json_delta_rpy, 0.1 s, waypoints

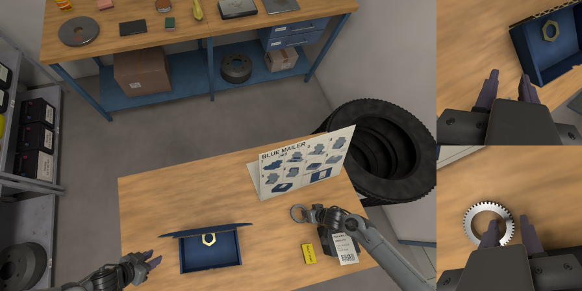R 311 -396 27, 17 4 -98, 24 -97 0, 34. L 75 232 140, 26 -37 -89, -32 -91 28, 34. Base. Camera 216 6 997, 36 4 -93, 11 -99 0

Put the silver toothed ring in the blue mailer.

{"right": {"position": {"x": 0.0, "y": 0.0, "z": -12.0}, "rotation": {"roll": -0.2, "pitch": 0.0, "yaw": 0.0}}, "left": {"position": {"x": 0.0, "y": -0.7, "z": 0.0}, "rotation": {"roll": 0.2, "pitch": -0.1, "yaw": 0.5}}, "base": {"forward": -0.3, "left": -0.6, "turn_left": 0.0}}
